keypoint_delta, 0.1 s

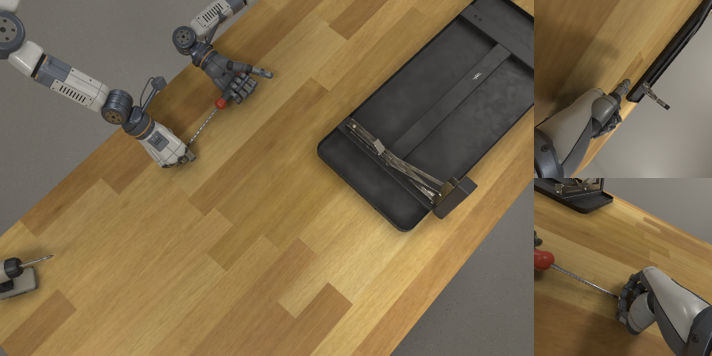R -242 1209 495, 19 96 18, 68 0 -73, 0, tips 18 37 105, 20 52 108, 7 44 66, -10 42 60, -21 41 54. L -63 1114 618, 58 -43 -69, -51 -86 11, 0, tips 66 -95 80, 22 -36 65, 5 -33 66, -12 -32 66, -28 -38 70. Camera 1205, -3 94 33, 100 3 0

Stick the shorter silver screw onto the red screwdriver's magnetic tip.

R500500501t501501500i500497499m500500500r500500500l501500500 L499499498502500502502500502t498499500i500497494m500496493r501499496l500499499
